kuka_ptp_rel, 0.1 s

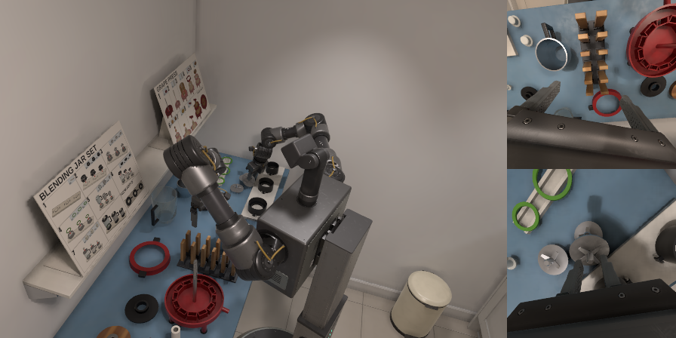R joints 99 59 -124 96 -53 -10 -44, 542 -483 58, 26 -5 -96, -19 -98 0, 32. L joints 138 6 -126 122 -41 27 -158, 411 80 270, 0 0 -100, 0 100 0, 110. Torso joints 783. Base. Camera -281 976 1364, 39 -70 -60, -83 -55 10

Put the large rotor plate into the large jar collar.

R: PTP_REL {A1 -0.25, A2 -0.23, A3 0.02, A4 -0.36, A5 0.13, A6 0.11, A7 -0.08}
R: GRIP(0.0)
